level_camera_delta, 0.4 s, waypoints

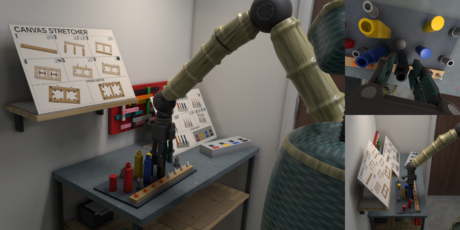R -15 479 1152, 1 100 0, 66 -1 75, 44. Base. Camera 1368, 1 25 97, 100 -5 0

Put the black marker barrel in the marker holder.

R499500499500500500471 B500500500
